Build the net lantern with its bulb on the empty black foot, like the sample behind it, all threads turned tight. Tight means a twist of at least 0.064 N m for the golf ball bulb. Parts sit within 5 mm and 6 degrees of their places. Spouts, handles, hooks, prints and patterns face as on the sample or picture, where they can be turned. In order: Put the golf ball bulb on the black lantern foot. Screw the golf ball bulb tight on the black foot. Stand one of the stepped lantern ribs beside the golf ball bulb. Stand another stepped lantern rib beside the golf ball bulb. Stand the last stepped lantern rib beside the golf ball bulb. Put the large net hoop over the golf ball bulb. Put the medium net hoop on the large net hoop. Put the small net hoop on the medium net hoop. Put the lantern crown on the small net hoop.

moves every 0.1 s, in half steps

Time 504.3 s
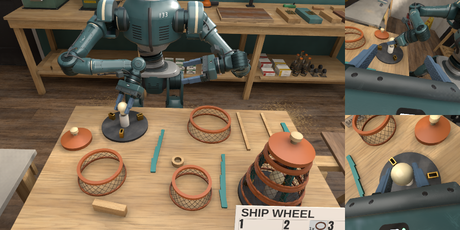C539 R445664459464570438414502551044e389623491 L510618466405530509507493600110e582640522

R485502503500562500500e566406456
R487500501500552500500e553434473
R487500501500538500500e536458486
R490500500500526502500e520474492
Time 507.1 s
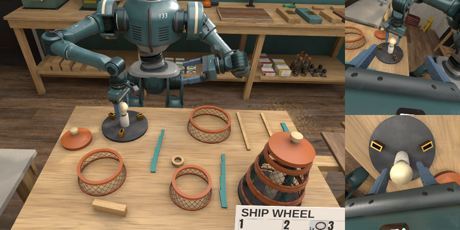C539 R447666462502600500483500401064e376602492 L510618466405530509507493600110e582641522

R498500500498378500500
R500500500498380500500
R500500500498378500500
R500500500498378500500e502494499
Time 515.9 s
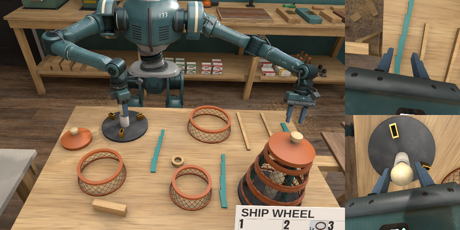C539 R447667462502600500551499414057e377602492 L632667452495594466401499511042e600619537

R500500500498388500500 L505522497
R500500500498388500500e502490499
R500500500498386501500 L498502500
R500500500498386501500
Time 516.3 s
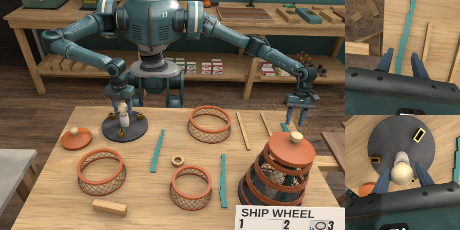C539 R447667462502600499599498488057e377600492 L632670451496594466401500511042e599620536

R500500500498386501500
R500500500498388500500
R500500500498386500500
R500500500500394500500
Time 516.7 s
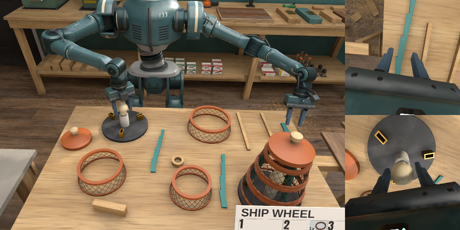C539 R447667462502600500583499556057e377600492 L632670451496594466401500511042e599620536

R500500500500432502500
R500500500500474500500
hold
R500500500500500500500
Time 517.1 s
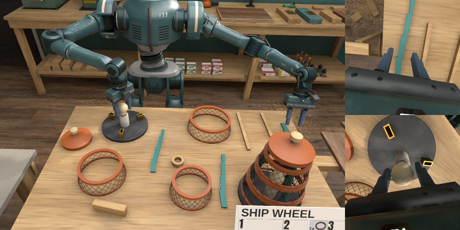C539 R447667462502600500562499578057e377601492 L632670451496594466401500511042e599620536

R500500500500500500497
hold
R500500500500500500497
hold
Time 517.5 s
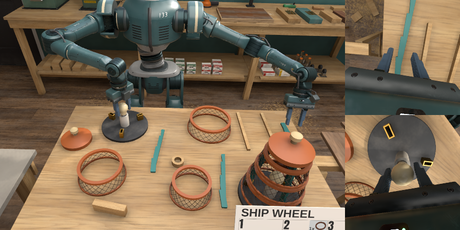C539 R447667462502600500562499578051e377601492 L632670451496594466401500511042e599620536

R500500500500500500497
hold
R500500500500500500497
hold
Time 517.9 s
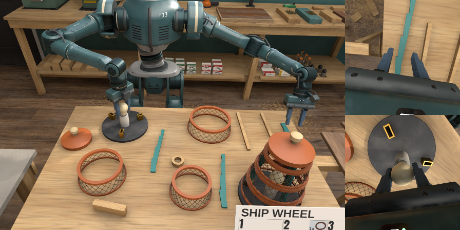C539 R447667462502600500562499578045e377601491 L632670451496594466401500511042e599620536

R500500500500500500497
hold
R500500500500500500497
hold
R500500500500508500500
R500500500500546500497
R500500500502586500500e502496499 L500502500
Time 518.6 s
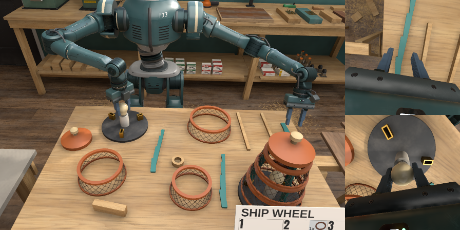C539 R447667462502600500572499570044e377601492 L632670451496594466401500511042e599620536

R500500500502608500500 L499520494500498500500
R500500500502610500500 L496538489
R500500500502612500500 L495550486
R500500500502612499500 L497548487
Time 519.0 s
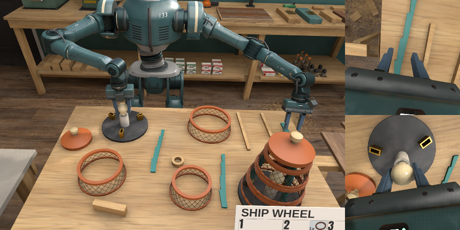C539 R447667462501600500600499499044e377601491 L632676449496594466401500510042e598623534

R500500500502612499500 L498544489
R500500500502612500500 L498536491
R502500500502612500500e502498499 L499530494
R502500500502612500500 L499526494498498500460
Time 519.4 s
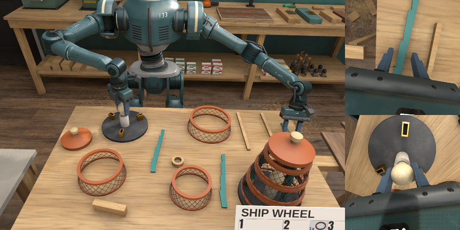C539 R447667462501600500569499428044e377602492 L631685447496594466401500510042e595626530

R502500500502612499500 L501516496498498500460
R502500500502612500500 L500506498500500500460
R502500500502612500500 L500500500
R502500499502612500500
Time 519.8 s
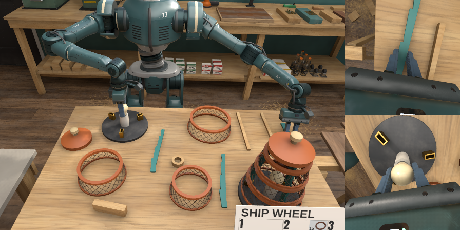C539 R447668462501600500495500400044e377602492 L631686447496594466400500510019e594626529

R502500499502612499500
R502500499502612499500e500500500
R502500499502612500500
R500500498502610500500
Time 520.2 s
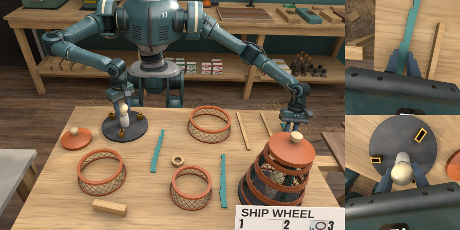C539 R447668462501600500425501434044e377603492 L631686447496594466400500510019e594627529

R500500498502610499500
R500500498502612499500
R500500498502612500500
R500500498502614500500
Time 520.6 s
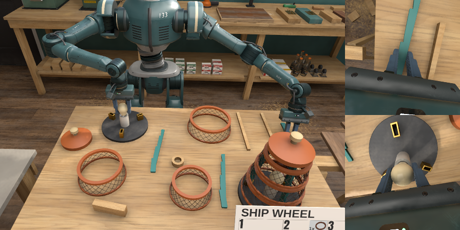C539 R447668462502600500400502498044e377604492 L631686447496594466400500510019e594626529

R500500498502612500500e500500500
R500500498502612500500
R500500498502612500500
R500500498502612499500
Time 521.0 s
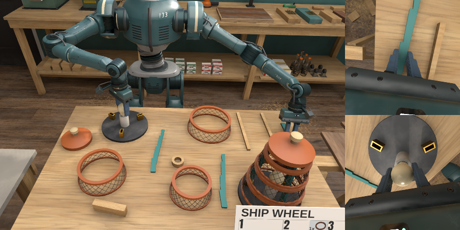C539 R447668462501600500429501570044e377605492 L631686447497594466400500510019e594626529

R500500498502612499500
R500500498502608500500
R500500498500570500500
R500500498500528500500
